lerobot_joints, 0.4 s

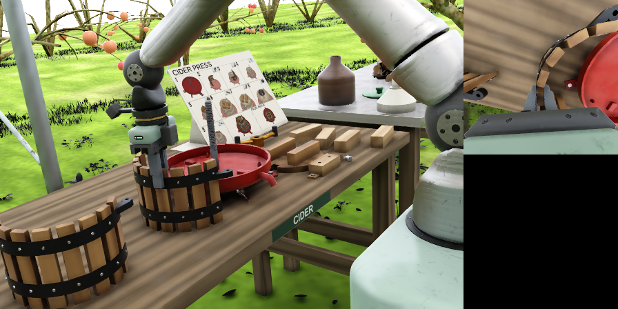R joints 3 38 21 94 -16 51 3, 584 114 116, 0 0 -100, 36 -93 0, 12. Torso joints 468. Base. Camera -137 687 445, 64 -70 -30, -76 -64 -10
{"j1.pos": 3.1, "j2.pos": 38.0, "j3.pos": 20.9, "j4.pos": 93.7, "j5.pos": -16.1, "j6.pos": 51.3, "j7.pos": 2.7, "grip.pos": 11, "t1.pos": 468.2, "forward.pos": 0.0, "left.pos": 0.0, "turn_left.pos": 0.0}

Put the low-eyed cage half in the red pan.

{"j1.pos": 3.3, "j2.pos": 36.9, "j3.pos": 21.2, "j4.pos": 93.4, "j5.pos": -15.6, "j6.pos": 52.7, "j7.pos": 2.4, "grip.pos": 0, "t1.pos": 468.3, "forward.pos": 0.0, "left.pos": 0.0, "turn_left.pos": 0.0}
